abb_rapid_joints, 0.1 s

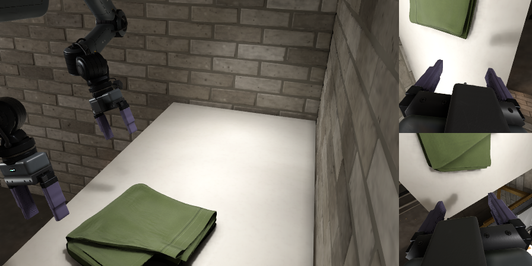R joints -19 20 -21 125 -12 -81 -49, 345 -174 183, 34 0 -94, 94 -1 34, 94. L joints -20 50 -61 136 55 -64 -72, 226 206 182, 43 0 -90, -90 0 -43, 94. Torso joints 787. Base. Camera 904 -561 658, -42 80 -43, 88 48 3
T_ROB_R: MoveAbsJ [-19.2,20.5,-20.7,124.7,-11.6,-81.0,-49.4], vmax, fine, tool0;
T_ROB_R: g_MoveTo 94.0;
T_ROB_L: MoveAbsJ [-19.9,50.4,-61.0,135.6,55.0,-64.0,-71.7], vmax, fine, tool0;
T_ROB_L: g_MoveTo 93.6;
Set_torso [787.1];
Set_base [0.0,0.0,0.0];

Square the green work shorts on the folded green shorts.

Stop;
